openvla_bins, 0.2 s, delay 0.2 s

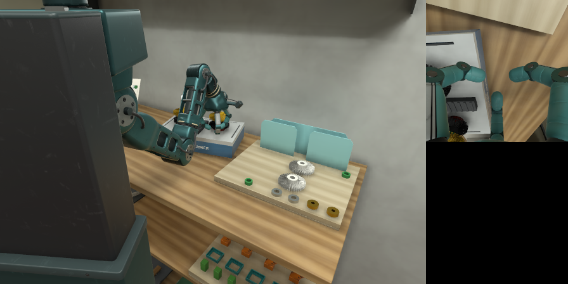R 10 -43 1023, 1 88 47, -79 29 -54, 38, tips 0 -27 136, 24 14 136, -24 14 136. Base. Camera 1366, 0 -89 -45

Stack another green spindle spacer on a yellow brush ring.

146 153 109 129 144 136 66 128 128 128 128 128 128 128 128 128 128 128 128
